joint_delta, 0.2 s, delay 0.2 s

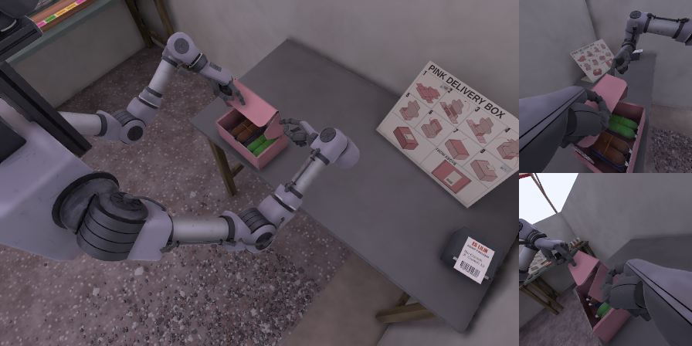R joints 32 25 78 86 -98 6, 536 -235 998, -49 71 -50, 85 52 -9, 0, tips 32 78 94, 26 110 121, 5 40 64, -11 37 59, -27 36 55. L joints 34 -6 85 -144 101 151, 530 3 1022, -24 -23 -94, -63 77 -3, 0, tips 33 -78 95, 27 -112 121, 5 -40 64, -11 -37 59, -27 -36 55. Torso joints 482. Base. Camera 89 -558 1810, 33 33 -88, 62 -79 -6

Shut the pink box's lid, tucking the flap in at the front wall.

R517487510459479498500t500500500i500501500m500500500r500500500l500500500 L446506543511509489500t501500500i500501500m500500500r500500500l500500500 B500500500
